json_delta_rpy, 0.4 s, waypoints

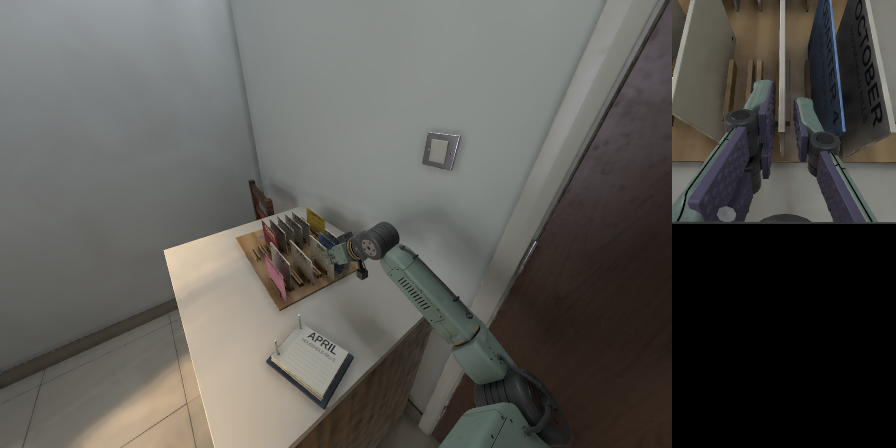R 800 143 104, 51 56 -66, 74 -68 0, 14. Base. Camera 245 18 552, 85 17 -50, 20 -98 0

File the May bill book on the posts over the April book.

{"arm": {"position": {"x": -0.7, "y": 0.0, "z": -0.1}, "rotation": {"roll": -0.5, "pitch": -0.1, "yaw": 0.0}, "grip": 0.00}}
